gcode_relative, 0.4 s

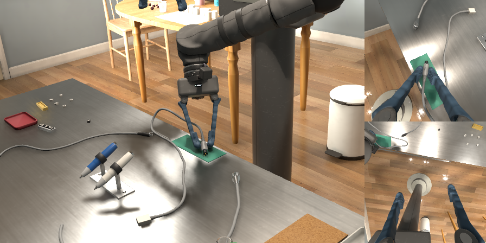R 400 -115 290, 0 0 -100, 20 -98 0, 124. L 598 198 21, 34 37 -86, 74 -68 0, 14. Camera 1370 911 574, -64 -64 -42, -69 72 -7

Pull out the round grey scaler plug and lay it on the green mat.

T2 G91 G1 X0.0 Y0.0 Z0.4 A0.0 B0.0 C0.0 S24.9
